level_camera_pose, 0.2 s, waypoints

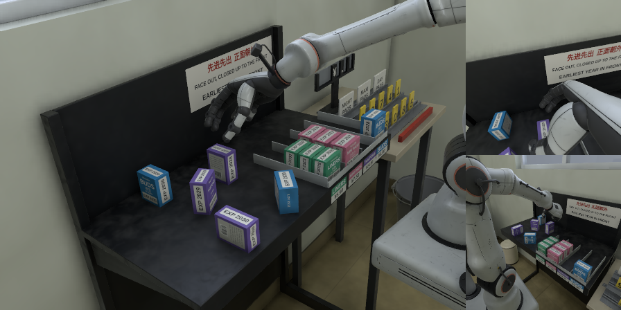R -72 497 1058, -58 75 -31, -41 6 91, 81, tips 21 15 177, 34 118 178, 9 118 178, -14 57 94, -30 56 85. Base. Camera 651, -4 48 88, 100 8 0
R482624515442575469459506591081t500500500i500500500m500500500r500500500l500500500 B500500500

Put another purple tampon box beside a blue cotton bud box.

R482625515444579474466507594081m500499500l500499500
